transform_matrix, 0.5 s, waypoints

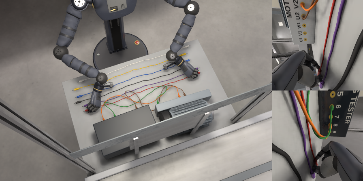R 647 -379 12, 9 -77 -64, 99 2 11, 7, tips 13 31 124, 15 63 126, 6 44 74, -10 40 66, -21 39 60. L 644 362 12, 9 76 -64, -99 2 -11, 7, tips 12 -31 124, 15 -63 125, 7 -44 74, -10 -40 66, -21 -39 60. Base. Camera 1278 -254 1688, -36 11 -93, 33 94 -2
right matrix: 0.067 0.994 0.085 0.647 0.643 0.023 -0.766 -0.379 -0.763 0.106 -0.637 0.012; gripper: 0.007; thumb: 0.013 0.031 0.124; index: 0.015 0.063 0.126; middle: 0.006 0.044 0.074; ring: -0.010 0.040 0.066; little: -0.021 0.039 0.060
left matrix: 0.066 -0.994 0.087 0.644 -0.644 0.024 0.764 0.362 -0.762 -0.107 -0.639 0.012; gripper: 0.007; thumb: 0.012 -0.031 0.124; index: 0.015 -0.063 0.125; middle: 0.007 -0.044 0.074; ring: -0.010 -0.040 0.066; little: -0.021 -0.039 0.060
base: 0.000 0.000 0.000

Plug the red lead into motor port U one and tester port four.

right matrix: 0.066 0.994 0.085 0.647 0.641 0.023 -0.767 -0.380 -0.764 0.105 -0.636 0.010; gripper: 0.000; thumb: 0.015 0.039 0.125; index: 0.016 0.056 0.126; middle: 0.006 0.044 0.073; little: -0.022 0.039 0.059
left matrix: 0.064 -0.994 0.087 0.645 -0.646 0.025 0.763 0.363 -0.761 -0.105 -0.640 0.009; gripper: 0.000; thumb: 0.015 -0.038 0.124; index: 0.016 -0.056 0.125; middle: 0.006 -0.044 0.074
